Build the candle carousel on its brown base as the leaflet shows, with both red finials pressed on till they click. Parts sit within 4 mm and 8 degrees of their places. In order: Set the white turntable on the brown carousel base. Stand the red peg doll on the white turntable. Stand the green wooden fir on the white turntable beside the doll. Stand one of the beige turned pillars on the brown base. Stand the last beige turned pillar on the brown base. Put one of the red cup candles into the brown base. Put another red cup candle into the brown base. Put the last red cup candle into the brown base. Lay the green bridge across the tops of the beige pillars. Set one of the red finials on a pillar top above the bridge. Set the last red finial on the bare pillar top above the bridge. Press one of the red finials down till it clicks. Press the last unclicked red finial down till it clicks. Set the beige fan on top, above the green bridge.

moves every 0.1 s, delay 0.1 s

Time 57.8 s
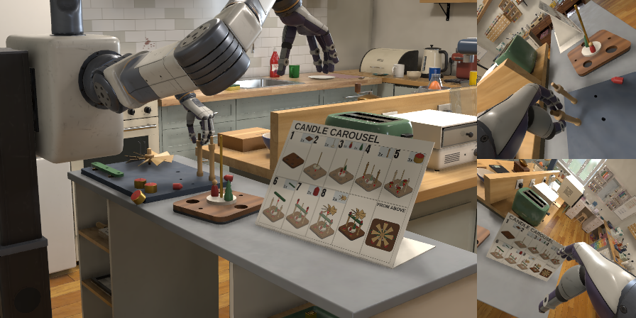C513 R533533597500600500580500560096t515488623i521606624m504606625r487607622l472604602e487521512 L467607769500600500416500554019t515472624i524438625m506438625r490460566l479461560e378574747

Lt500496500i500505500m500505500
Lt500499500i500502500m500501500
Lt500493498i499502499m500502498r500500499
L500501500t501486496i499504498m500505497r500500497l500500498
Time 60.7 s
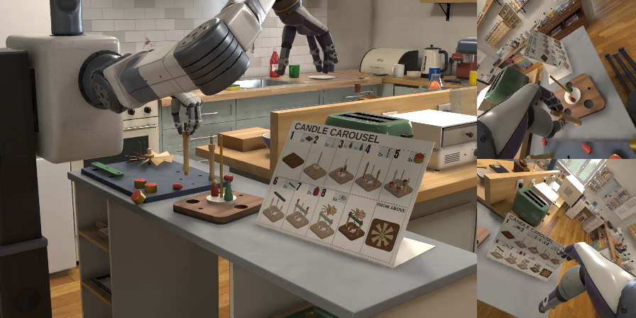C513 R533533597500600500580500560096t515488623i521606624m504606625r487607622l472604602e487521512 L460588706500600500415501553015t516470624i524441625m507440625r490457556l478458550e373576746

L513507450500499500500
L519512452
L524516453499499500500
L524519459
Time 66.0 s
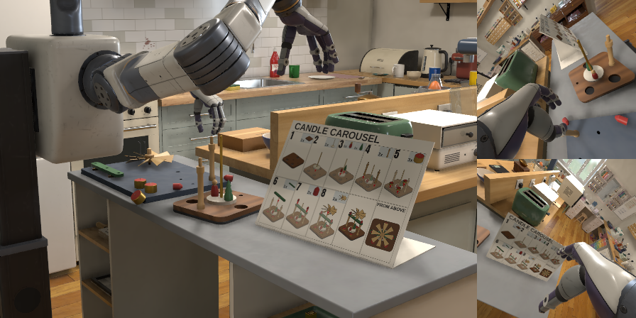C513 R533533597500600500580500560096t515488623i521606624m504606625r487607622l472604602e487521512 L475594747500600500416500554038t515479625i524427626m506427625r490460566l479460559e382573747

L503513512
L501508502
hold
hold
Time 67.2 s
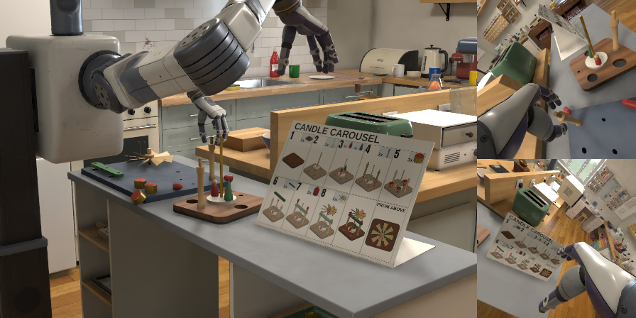C513 R533533597500600500580500560096t515488623i521606624m504606625r487607622l472604602e487521512 L477606754499600500416499555038t515479625i524427626m506427625r490460566l479460559e384576746

L500507500
hold
hold
hold
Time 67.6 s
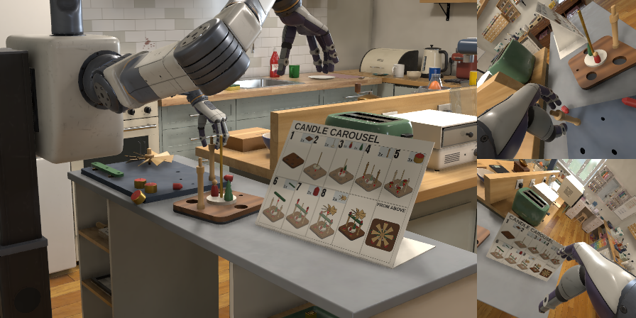C513 R533533597500600500580500560096t515488623i521606624m504606625r487607622l472604602e487521512 L477607754499600500416499555038t515479625i524427626m506427626r490460566l479460559e384576745

Lt500495500i500506500m500505500
hold
Lt500495500i500506500m500505500
Lt500495500i500506500m500506500
Lt500496500i500506500m500505500
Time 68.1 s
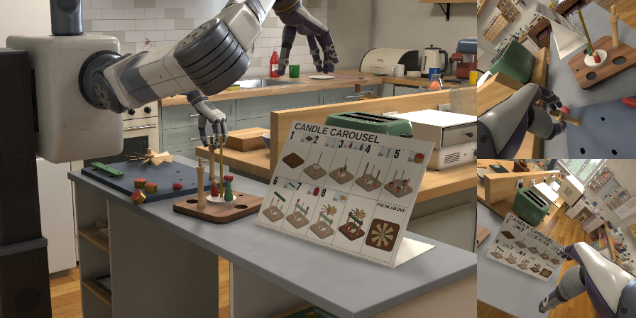C513 R533533597500600500580500560096t515488623i521606624m504606625r487607622l472604602e487521512 L477607754499600500416499555025t515474625i524434626m506433626r490460566l479460559e384576745

Lt500496500i500506500m500506500
Lt500496500i499506500m500506500
Lt499495500i499506500m500506500
Lt500498499i500502499m500501499
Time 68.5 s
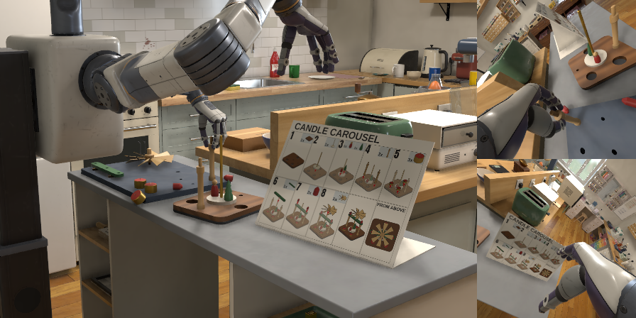C513 R533533597500600500580500560096t515488623i521606624m504606625r487607622l472604602e487521512 L477607754499600500416499555017t515471625i524440626m506439626r490460566l479460559e384576745

Lt500492497i499503498m500503498r500500499l500500499
Lt501486496i499505498m500505497r500500497l500500497
Lt502483495i499508498m500508497l501500497
Lr500500497
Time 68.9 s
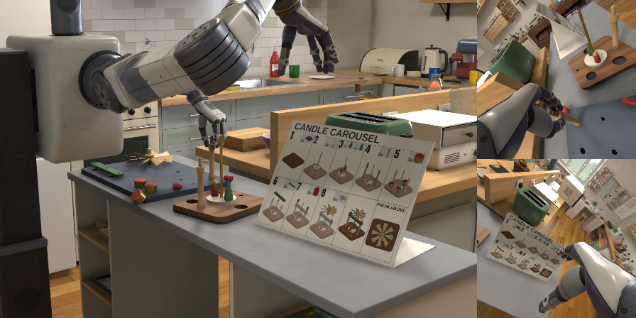C513 R533533597500600500580500560096t515488623i521606624m504606625r487607622l472604602e487521512 L477607755499600500416499555015t515469624i524441626m506439625r490460563l479460557e384576745

Li498508497r500500497l501499498
Ll500500498
Lt501489497i499505498m499506497r500500497l500500498
Lr500500497l500500498
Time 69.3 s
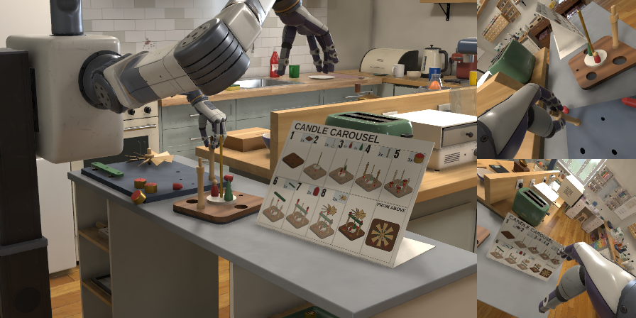C513 R533533597500600500580500560096t515488623i521606624m504606625r487607622l472604602e487521512 L477607754499600500416499555014t515469624i524441625m507439625r490460561l479460555e384576745

Ll500499498
L500498500r500499498l500499498
L500495500
L500490500
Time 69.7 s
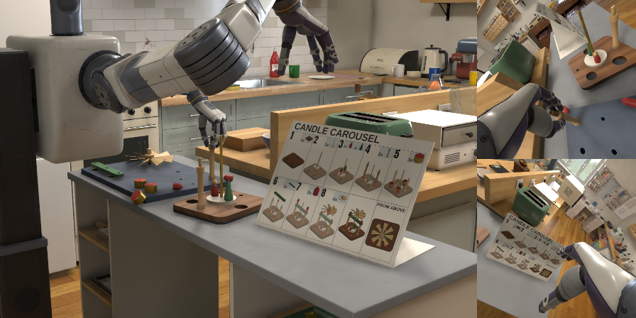C513 R533533597500600500580500560096t515488623i521606624m504606625r487607622l472604602e487521512 L477607754499600500416499555014t516469624i524441625m506439625r490459558l478459552e384576746

L500484500r499499499l500499499
L502480496
L506480488
L511485477500499500500r500499499
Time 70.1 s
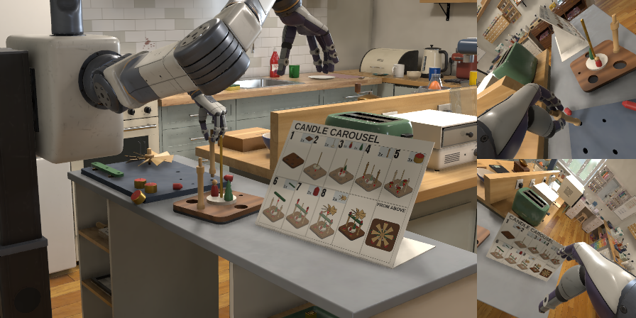C513 R533533597500600500580500560096t515488623i521606624m504606625r487607622l472604602e487521512 L478600753500600500416499555014t516469624i524441625m506439625r490458557l478458551e385574746

L517490466
L521495457
L523498451499499500500
L524499449
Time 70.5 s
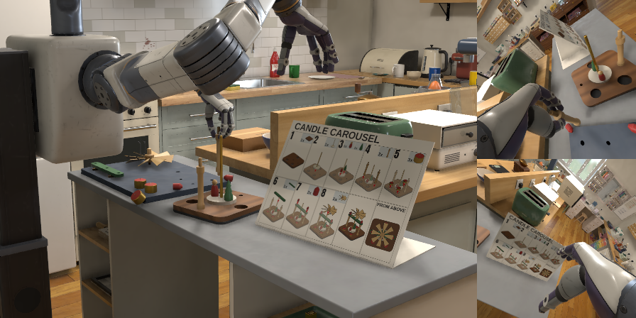C513 R533533597500600500580500560096t515488623i521606624m504606625r487607622l472604602e487521512 L486597737500600500416500554014t516469624i524441625m506439625r490458556l478458551e391576744

L524499449500499499500
L525498449500499499500
L524499449
L521502456500499500500
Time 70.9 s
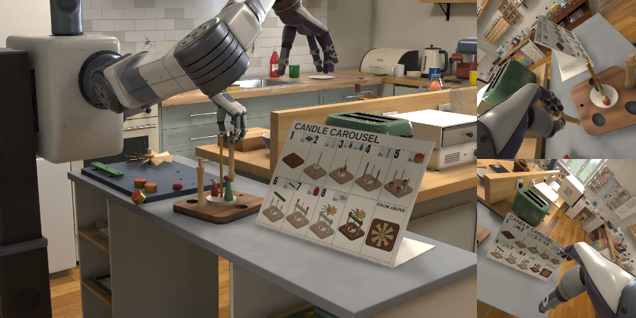C513 R533533597500600500580500560096t515488623i521606624m504606625r487607622l472604602e487521512 L495597716500600500415500552014t516469624i524441625m506439625r490458556l478458551e401578739

L516508467
L510511480
L504512491
L500510498e497502500
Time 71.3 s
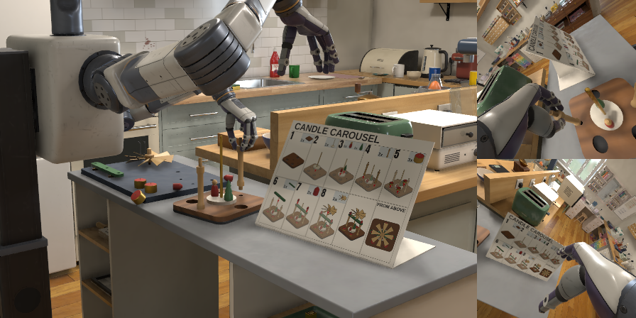C513 R533533597500600500580500560096t515488623i521606624m504606625r487607622l472604602e487521512 L500600707500600500414500552014t516469624i524441625m506439625r490458556l478458551e406580736

hold
hold
hold
L501501500
L501504501499500501500
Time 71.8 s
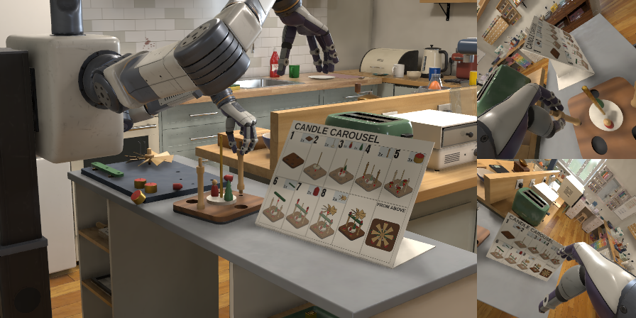C513 R533533597500600500580500560096t515488623i521606624m504606625r487607622l472604602e487521512 L500602707500600500415500552014t516469624i524441625m506439625r490458556l478458551e405580736

L501507501
L500508500
L500507500
L500504500
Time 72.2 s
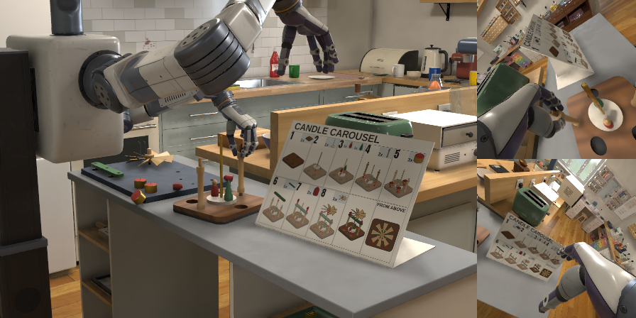C513 R533533597500600500580500560096t515488623i521606624m504606625r487607622l472604602e487521512 L500604707499600499415500552014t516469624i524441625m506439625r490458556l478458551e405581736

L500502500
hold
hold
hold
L500503500t500494499i499503499m500503499
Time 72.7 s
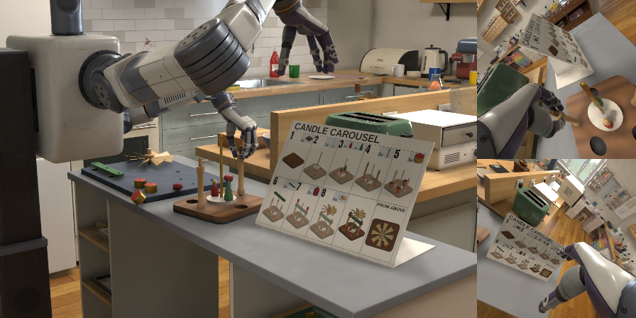C513 R533533597500600500580500560096t515488623i521606624m504606625r487607622l472604602e487521512 L500605707499600499415500552014t516469624i524441625m506439625r490458556l478458551e405582735

L500505500t500501500i500501500m500501500
L500505500t500502500i500498500m500498500
Lt500504500i500495500m500496500
Lt500508500i500489500m500490500r500501502l500501501
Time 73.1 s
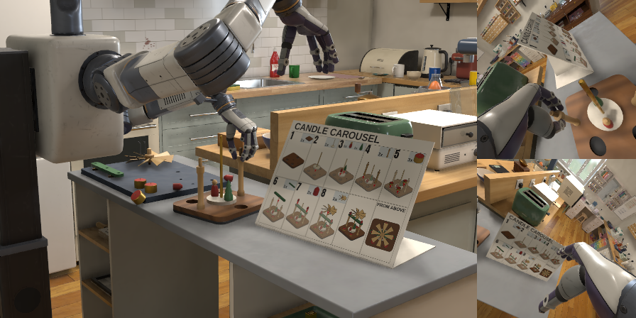C513 R533533597500600500580500560096t515488623i521606624m504606625r487607622l472604602e487521512 L500606707499600499414500552019t515472624i524439625m506437625r490458556l478458551e405582735

Li500489500r500503503l500500503
Lt500503500r500501506l500501504
Li499497500r500501504
Lt500506500i499493500m500494500r500500503l501503504
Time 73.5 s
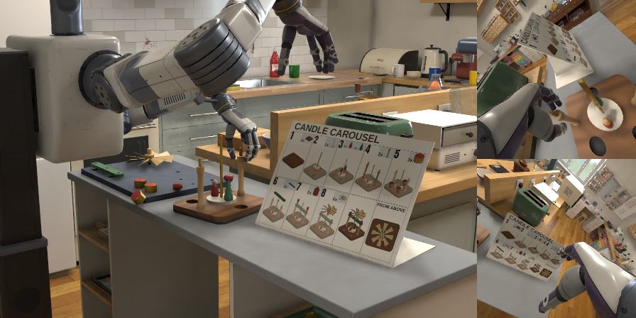C513 R533533597500600500580500560096t515488623i521606624m504606625r487607622l472604602e487521512 L500606707499600499415500552035t515478625i524429625m506429625r490460561l478459555e405582735

Lt500509500i499491500m500491500r500500502l501502503
L500499500r500500502l501501503
Lr500500502
Lr500500502l500500502
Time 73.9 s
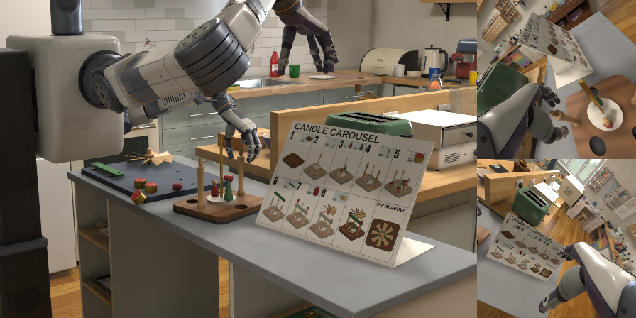C513 R533533597500600500580500560096t515488623i521606624m504606625r487607622l472604602e487521512 L500606707499600499415500552052t515487625i523420625m506420625r490460565l479461559e405582735

Lr500500502l500500501
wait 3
L500499500
L500498500
L500496500
L500491501
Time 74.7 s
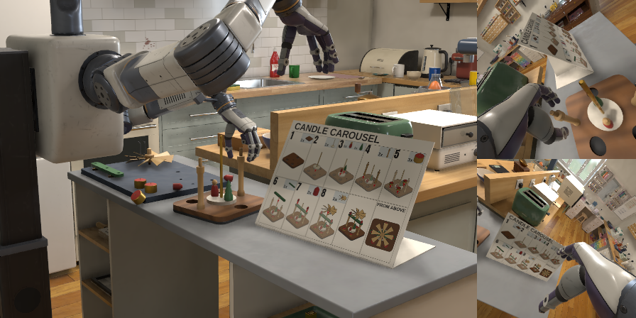C513 R533533597500600500580500560096t515488623i521606624m504606625r487607622l472604602e487521512 L500606707499600499415500552052t515487625i523420625m506420625r490460566l479461560e405582735

L501483502
L501475506500502500500
L503469517500506500500
L502469526500510500500
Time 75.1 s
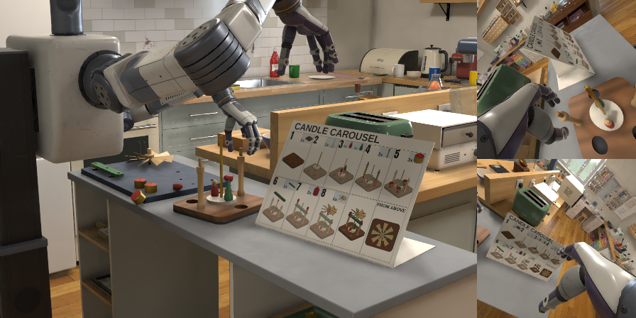C513 R533533597500600500580500560096t515488623i521606624m504606625r487607622l472604602e487521512 L500598708499600499415500553052t515487625i523420625m506420625r490460566l479461560e407577737

L494476529500514500500
L482489524500516500500
L465505515500517500500
L453517506500517500500
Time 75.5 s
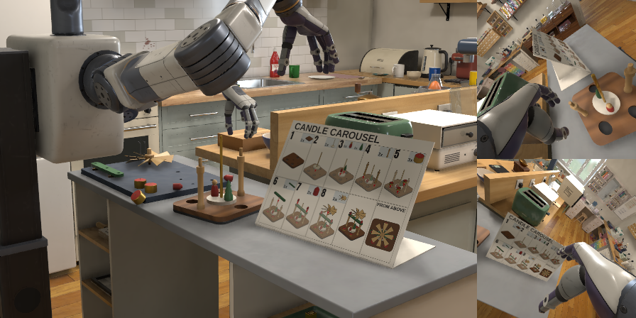C513 R533533597500600500580500560096t515488623i521606624m504606625r487607622l472604602e487521512 L496591719499600500427500569052t515487625i523420625m506420625r490460566l479461560e404574740

L446522502501517500500
L445523501500516500500
L445524500500516500500
L445525500500517500500
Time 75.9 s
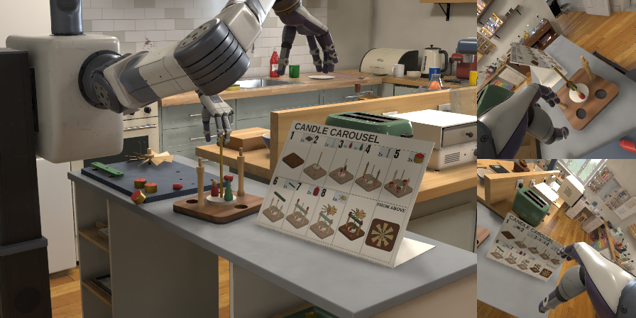C513 R533533597500600500580500560096t515488623i521606624m504606625r487607622l472604602e488521512 L475599720500600500445500583052t515487625i523420625m506420625r490460566l479461560e387579743

L445524500500517500500
L445524501500517501500
L444524501500517501500
L446524501500516501500
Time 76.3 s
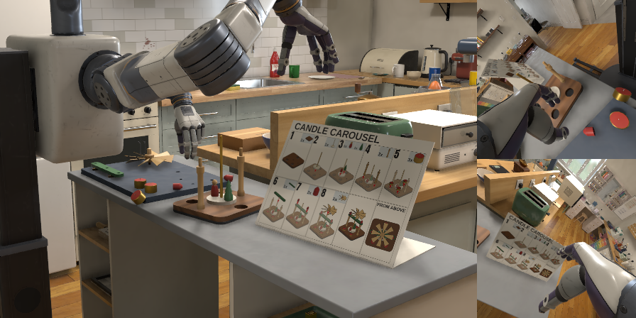C513 R533533597500600500580500560096t515488623i521606624m504606625r487607622l472604602e488521512 L453609720501600501466499594052t515487625i523420625m506420625r490460566l479461560e368581744

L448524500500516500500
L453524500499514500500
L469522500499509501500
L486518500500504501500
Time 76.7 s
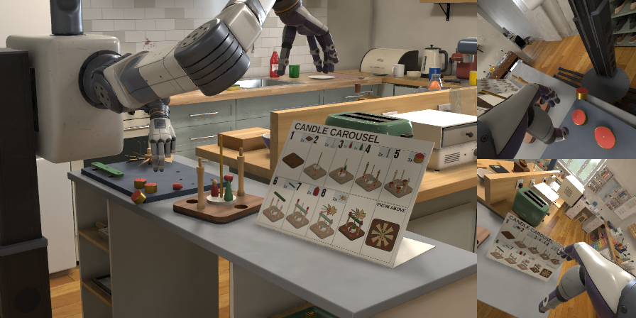C513 R533533597500600500580500560096t515488623i521606624m504606625r487607622l472604602e488521512 L434618720501600500485500599052t515487625i523420625m506420625r490460566l479461560e353578743

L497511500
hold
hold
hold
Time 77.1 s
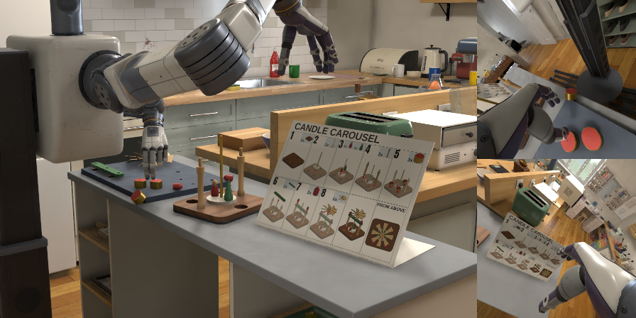C513 R533533597500600500580500560096t515488623i521606624m504606625r487607622l472604602e487521512 L432622720501600500487500599052t515487625i523420625m506420625r490460566l479461560e352579742

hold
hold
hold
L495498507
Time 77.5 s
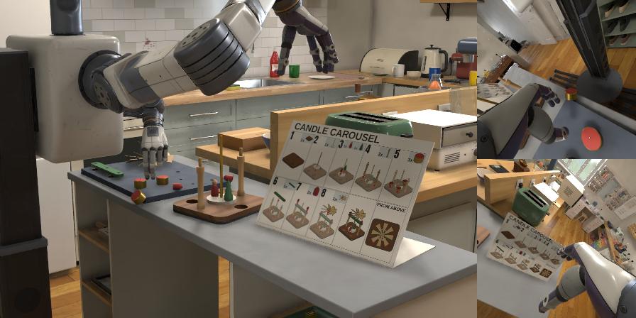C513 R533533597500600500580500560096t515488623i521606624m504606625r487607622l472604602e487521512 L432622720501600500487500599052t515487625i523420625m506420625r490460566l479461560e352579743

L489496515
L479493527
L474492534
L479499528
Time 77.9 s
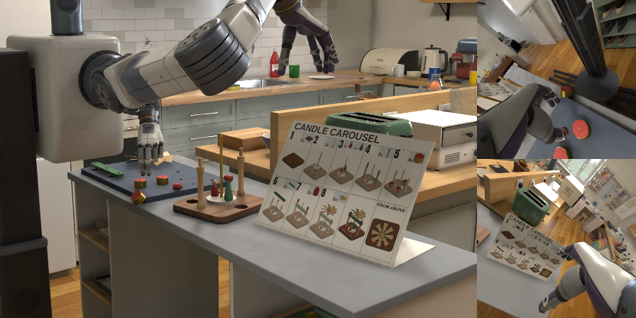C513 R533533597500600500580500560096t515488623i521606624m504606625r487607622l472604602e488521512 L425619729501600501487500599052t515487625i523420625m506420625r490460566l479461560e346573743

L489508515
L497509504
hold
L500501500
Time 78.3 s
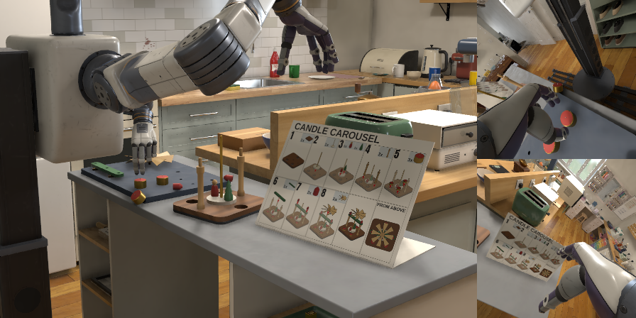C513 R533533597500600500580500560096t515488623i521606624m504606625r487607622l472604602e487521512 L422622733501600500487500599052t515487625i523420625m506420625r490460566l479461560e344572743

hold
hold
L500503500e500498501
L500507500
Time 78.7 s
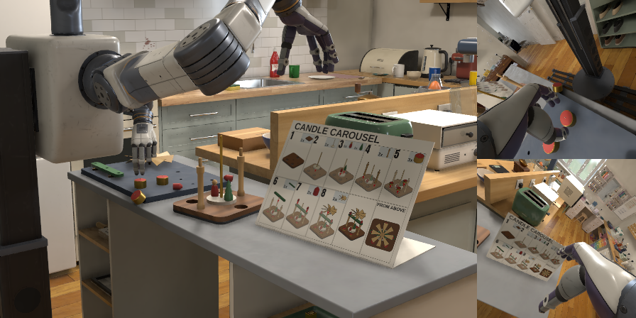C513 R533533597500600500580500560096t515488623i521606624m504606625r487607622l472604602e487521512 L422622733501600500487500599052t515487625i523420625m506420625r490460566l479461560e344572743

L500512500
L500515500
L500516500
L499514500
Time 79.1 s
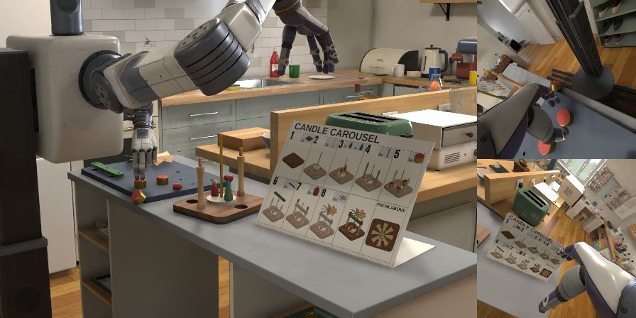C513 R533533597500600500580500560096t515488623i521606624m504606625r487607622l472604602e487521512 L422628733500600500487500599052t515487625i523420625m506420625r490460566l479461560e344573743

L500511500
L500507500
hold
L500501500
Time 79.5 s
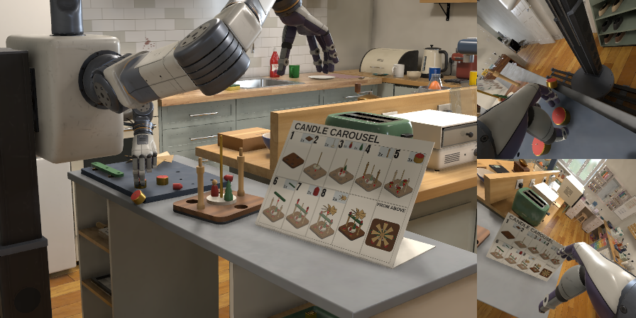C513 R533533597500600500580500560096t515488623i521606624m504606625r487607622l472604602e487521512 L422631733501600501487500599052t515487625i523420625m506420625r490460566l479461560e344575742

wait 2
Lt500495500i500505500m500505500
hold
Lt500495500i500505500m500505500
Lt500496500i500505500m501505500
